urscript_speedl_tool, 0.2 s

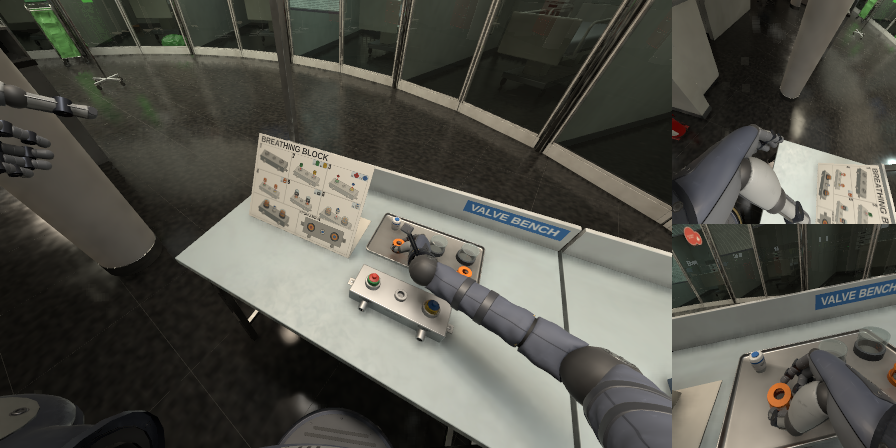R 209 624 496, -41 71 57, 81 0 58, 23, tips 15 20 125, 15 72 126, 6 43 74, -10 40 66, -21 40 60. L -364 151 311, 35 65 67, 90 -43 -6, 96, tips 15 12 123, 21 -106 124, 4 -106 125, -13 -107 122, -28 -104 102. Base. Camera 660, 0 73 68, 100 0 0

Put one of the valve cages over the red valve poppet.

speedl(in_tool([0.000, 0.000, 0.000, 0.00, 0.00, 0.00]), a=5) # right
rq_move(239) # right
set_thumb([0.006, 0.045, -0.012]) # right
set_index([0.005, -0.038, -0.011]) # right
set_middle([-0.001, -0.002, -0.016]) # right
set_ring([0.000, 0.000, -0.015]) # right
set_little([-0.002, 0.000, -0.016]) # right
speedl(in_tool([0.000, 0.000, 0.000, 0.00, 0.00, 0.00]), a=5) # left
rq_move(0) # left
set_thumb([0.000, 0.000, 0.000]) # left
set_index([0.000, 0.000, 0.000]) # left
set_middle([0.000, 0.000, 0.000]) # left
set_ring([0.000, 0.000, 0.000]) # left
set_little([0.000, 0.000, 0.000]) # left
set_base([0.000, 0.000, 0.00])
